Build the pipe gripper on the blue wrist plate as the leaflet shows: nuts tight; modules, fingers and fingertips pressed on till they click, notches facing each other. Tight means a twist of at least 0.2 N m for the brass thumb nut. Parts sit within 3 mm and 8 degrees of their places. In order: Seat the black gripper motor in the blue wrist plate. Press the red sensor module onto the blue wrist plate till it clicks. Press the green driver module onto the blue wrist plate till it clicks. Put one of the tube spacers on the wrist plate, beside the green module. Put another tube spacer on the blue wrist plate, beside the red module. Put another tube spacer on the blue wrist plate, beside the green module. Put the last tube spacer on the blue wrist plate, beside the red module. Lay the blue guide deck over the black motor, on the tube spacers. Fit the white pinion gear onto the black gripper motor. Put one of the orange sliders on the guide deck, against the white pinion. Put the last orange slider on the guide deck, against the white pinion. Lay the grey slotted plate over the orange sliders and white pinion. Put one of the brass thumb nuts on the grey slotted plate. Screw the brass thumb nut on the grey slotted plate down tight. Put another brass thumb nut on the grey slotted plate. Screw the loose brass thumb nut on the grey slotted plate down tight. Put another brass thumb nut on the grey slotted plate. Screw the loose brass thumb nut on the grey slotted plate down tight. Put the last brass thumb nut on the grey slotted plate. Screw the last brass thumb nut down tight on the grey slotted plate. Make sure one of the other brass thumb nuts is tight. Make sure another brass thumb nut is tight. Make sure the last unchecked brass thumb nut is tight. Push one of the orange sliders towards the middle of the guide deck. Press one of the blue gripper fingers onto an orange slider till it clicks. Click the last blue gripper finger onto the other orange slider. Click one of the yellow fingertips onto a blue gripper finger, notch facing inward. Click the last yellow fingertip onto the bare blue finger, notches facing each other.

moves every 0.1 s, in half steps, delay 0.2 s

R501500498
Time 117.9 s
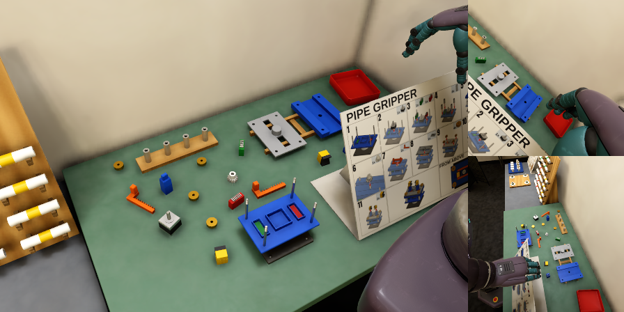C547 R600615421500600500437500578096t515488623i521606624m504606625r487607622l472604602e607507336

hold
Ri501500500r500489501l500498501
Ri502500500m501500500r500458494l502476507
Ri502500500m502500500r502437467l506446496
Rm502500500r503451448l507440468
Rl505463455
Rl501490466
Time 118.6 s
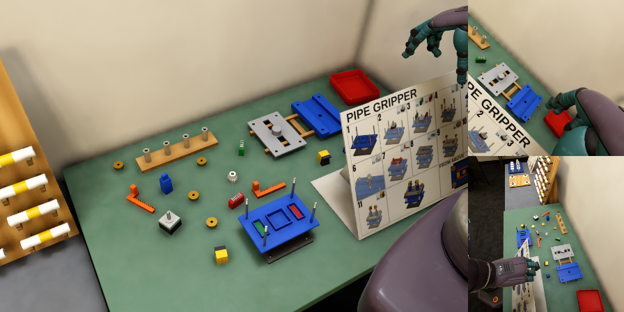C547 R600616421500600500437500578096t515488623i523605624m505606625r489549601l476561605e607507336

hold
R498498499t500501500i500499500m500499500r500501495l500501494
R485504495t500512501i500485501m500488500
R461512489500498500500t500512501
R427524478500496500500t500514501i501488500m500488500
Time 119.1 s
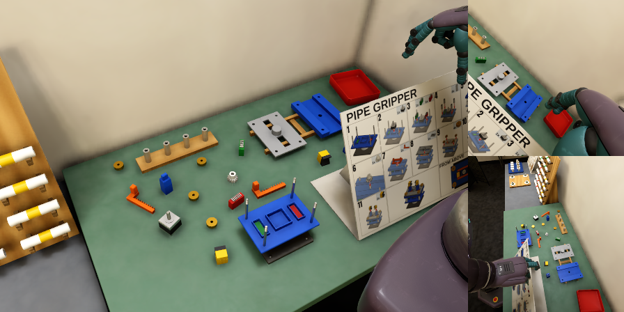C547 R600615421500600500437500578096t515489623i523604625m506605625r490540568l478539561e607507336

R398534469500494500500t500513500i501489500m500488500
R374542463500494500500t500513500i500489500m500488500
R367546460500494500500t500506500i500495500m500489500
R363548458500494500500t500504500i500497500m500495500
R363548458500494500500t500503500i500497500
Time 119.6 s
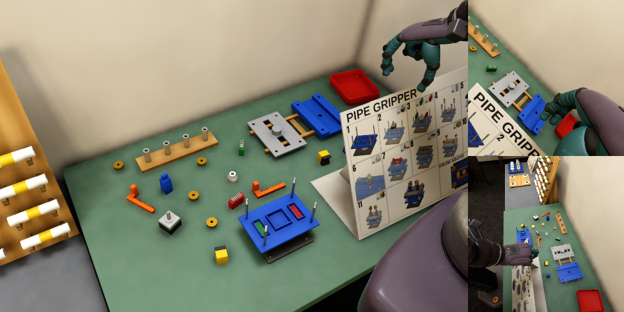C547 R583621417500600500435500576056t515511624i524581625m506584625r490540566l479539560e605506336

R363548458500492500500t501515498i499491499m500495498r500500498l500501498
R363546458t500504500i500497500m500497500r500500499l500501500
R364546457502492501500t500497500i500502500m500500501r500500501
R363546458502494501500m500502501r500500501
R363548458502492501500
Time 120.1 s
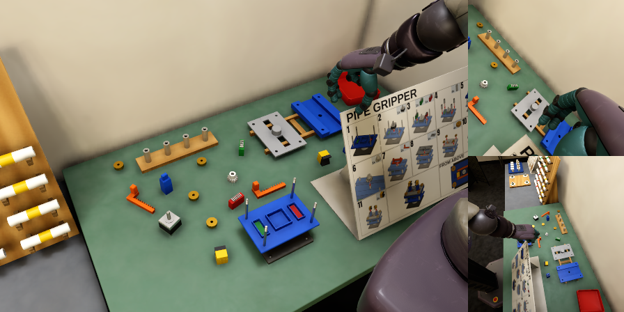C547 R556631409500600500432501573042t515520624i523575625m506577625r490540565l478540559e605509344

R365550459t500499500i500501500l501499500e502576632
R365556459500494500500e481588640
R369562461500494500500
R370568462500492500500
R373570461502492501500
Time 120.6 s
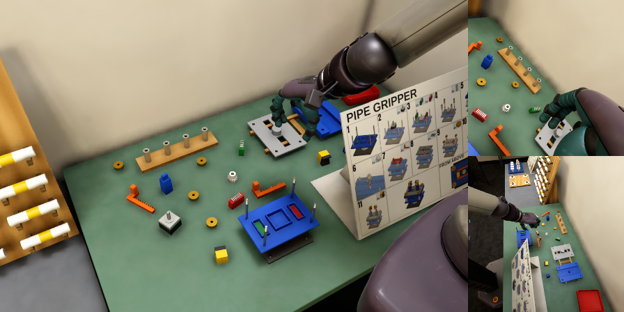C547 R529641401501600500429500570050t515514624i524579625m506579625r490540566l479539560e608521367

R373572461501492503500e401606603
R374572459501494503500e392606585
R373572461500494500500e384604569
R374572459500494500500
R373572461500494500500
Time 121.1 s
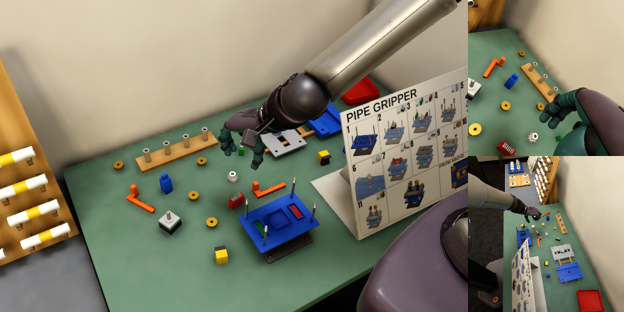C547 R503655394500600500425500566050t515514624i524579625m506579625r490540566l479539560e591541390

R376574460502494501500e374594522
R377576462502492501500e377594511
R379578461e381598502
R392572467502494501500
R414566472
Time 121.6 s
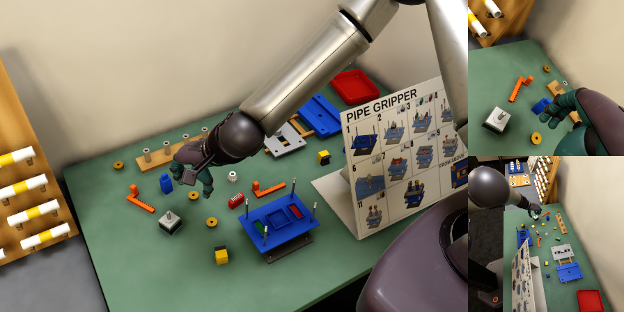C547 R478670387501600500422501563050t515514624i524579625m506579625r490540566l479539560e567559397

R443548481501496503500
R470528489
hold
hold
R502498501500500500500
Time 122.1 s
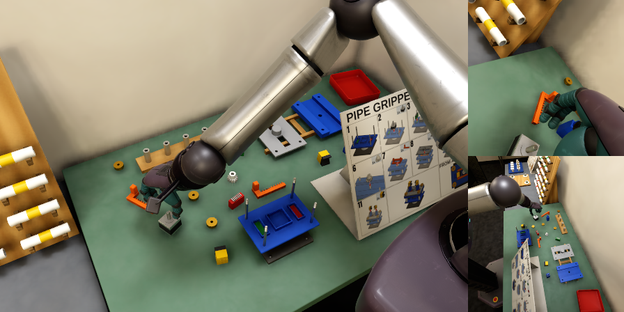C547 R464681382500600500420500561050t515514624i524579625m506579625r490540566l479539560e550573396

hold
hold
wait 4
R504496500
hold
hold
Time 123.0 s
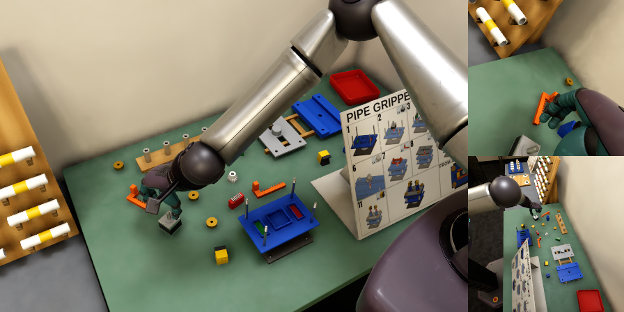C547 R464681382500600500420500560050t515514624i524579625m506579625r490540566l479539560e550573396

hold
R503502499
R504516502
R504534502
R503550503
R504558502t500501500m500499500e495556506
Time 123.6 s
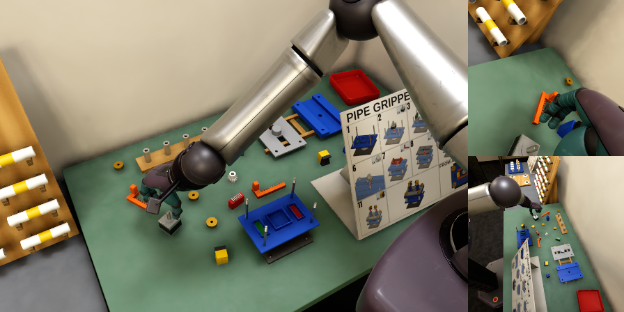C547 R464682382500600500420500560050t515514624i524579625m506579625r490540566l479539560e550573396

R502562501t500507500i500497500m500497499r500500499l500500499e494558504
R503562499499500502500t500501500i500500501m500499500r499500500l500501500
R503552499t500508499i500496500m500496499r500500499l500500499
R503540499t500499500i500499500m500500501r500500501l500500501
R503524499
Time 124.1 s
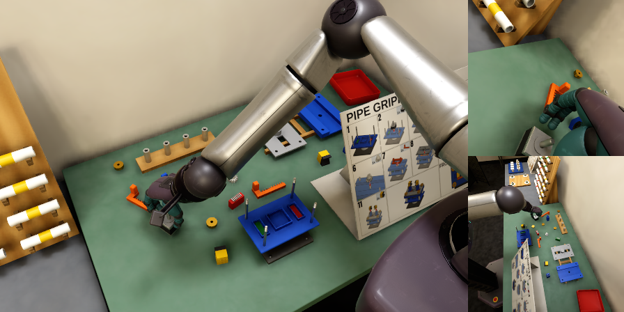C547 R464693383500600500420500560045t515518624i524578625m506577625r490540566l479539559e549583396

hold
Rm500501500
Rt500504500i500495500m500495500
hold
Ri500495500
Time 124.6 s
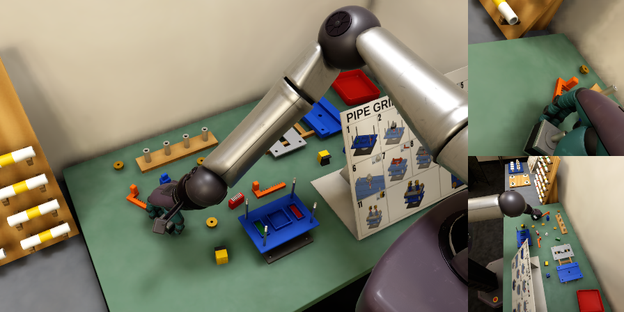C547 R464697383499600500420500560043t515518624i524576625m506576625r490540566l479539560e548587396

Rt500505500i500494500m500495500
Rm500495500
Rt500499500i500494500m500495500
Rt500499500i500494500m501500500
Ri500493500
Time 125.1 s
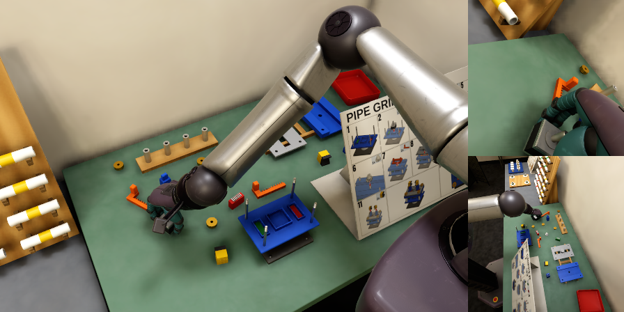C547 R464697383499600500420500560034t515520624i524569626m506569626r490540566l479539560e548587396

Rt500503500i500498500m500499500
Rt501514498i499494498m499493498r500500498l500500498
Rt502524494i498489496m499489496r500500497
Rt502530491i498484494m499486494r500500497l501500497
Ri498485495r500500497l501501497
Rm500486495r500500497
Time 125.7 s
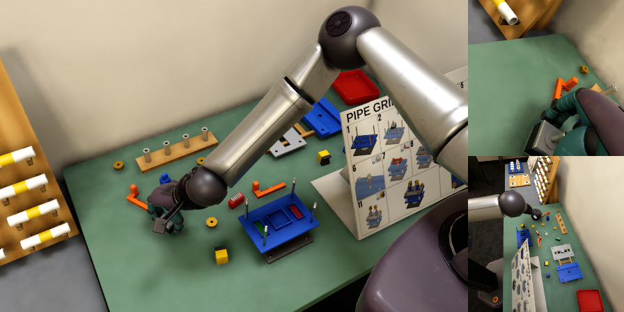C547 R464697383499600500420500560031t515521624i524566625m506567625r490540564l479539558e548587396

Ri498485496r500500497l501500498
Rr500500497l500500498
hold
Rt503529491r500501497l500500498
hold
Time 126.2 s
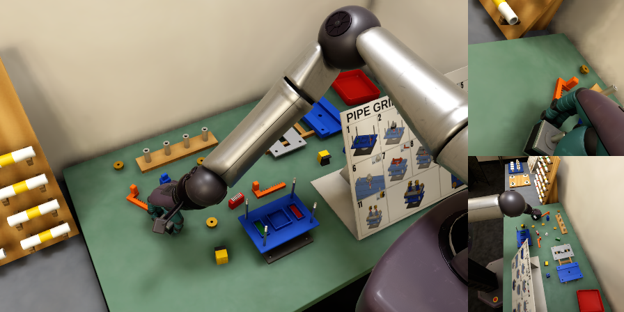C547 R464697383499600500420500560030t515521624i524566625m507566625r490540560l479540554e548587396

R505502498l500501498
R508486497r499501498
R516464498500504500500
R541434496500508500500
R565408496500514500500i498484495r500502499l500501499e552424512
R588396495500518500500e569412513
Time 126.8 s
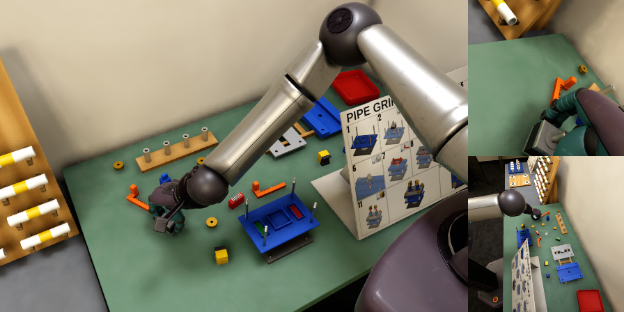C547 R465695383499600500421500561030t515521624i524566626m507566625r490542556l478541552e549586397

R599392494500520500500e576408508
R606394493501520498500e582406504
R611400493501520498500
R618408491499520497500
R624418492498520499500
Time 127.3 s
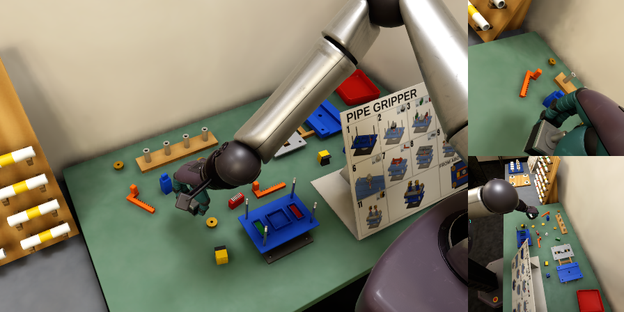C547 R482675382499600500429499570030t515521624i525566626m507566625r490543556l478542551e561569399

R633436492498520499500e602424482
R638454491500520500500e604444483
R640484490501520498500e598472491
R636514491501520498500e584502503
R612556491499520497500e554552522
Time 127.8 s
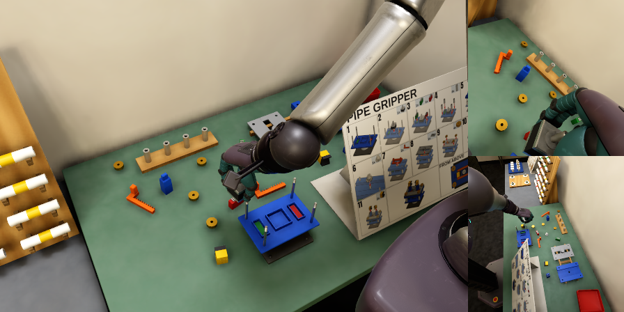C547 R507662380499600500439499579030t515521624i525566626m507566625r490543556l478542551e580553397

R580588492498520499500e523594537
R546600494500516500500e497612540
R521588496500512500500
R509558495
R504530495
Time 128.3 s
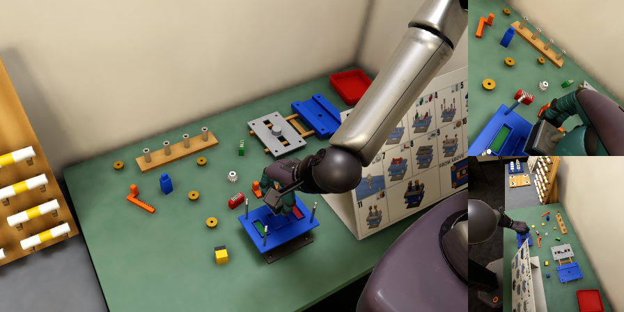C547 R525675379500600500450500587030t515521624i525566626m507566625r490543556l478542551e591563401

hold
R503502499
hold
hold
hold
R501498498500502500500
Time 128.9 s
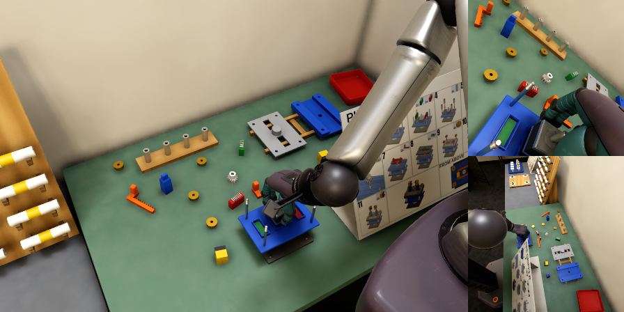C547 R525680379500600500452500587030t515521624i525566626m507566625r490543556l478542551e589571403

R503502499
R504506500501504503500
R506510501
R504512500
R502512501
R500512500
R501512498
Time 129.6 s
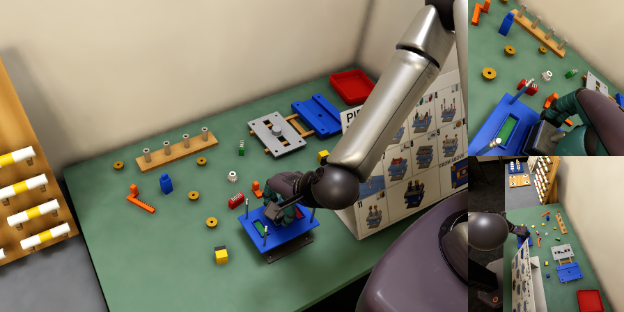C547 R526682379499600500453499588030t515521624i525566626m507566625r490543556l478542551e589573403

R501514498t504530491i497485495
R501496498
hold
hold
hold
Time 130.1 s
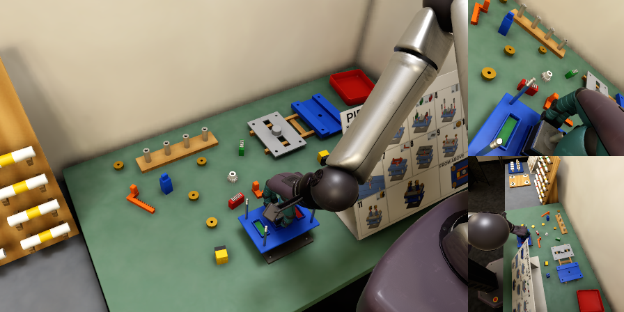C547 R526683380499600501453499588030t516520624i524565626m507565624r490543556l478542551e588574404

hold
hold
R503502497
R503506497500498500500
R504510495
R504512495498498499500
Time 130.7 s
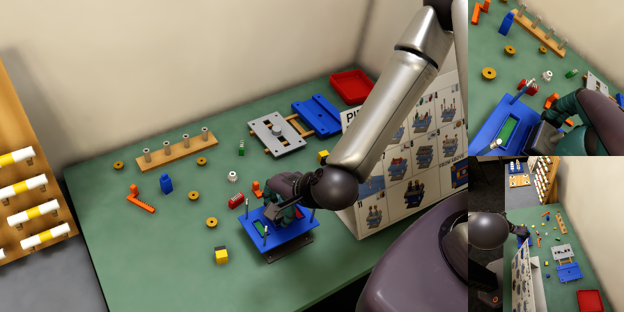C547 R526683380499600500453499588030t516520624i524566626m507565625r490543556l478542551e589573404

R504516495
R503498499498500499500t502530491m499488496
R503496497
hold
hold
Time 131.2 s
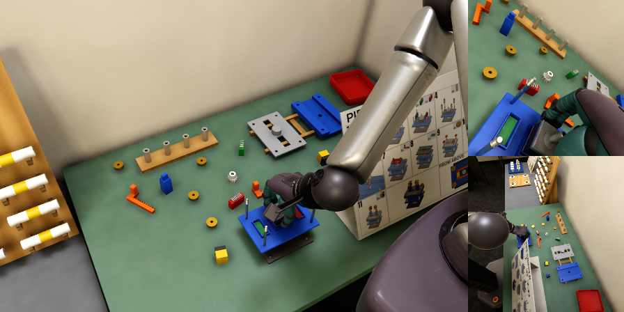C547 R526683380499600501452499588030t516520624i524566626m506565624r490543556l478542551e588573404

hold
hold
R503496497
R503492497
R501488498
R501484498
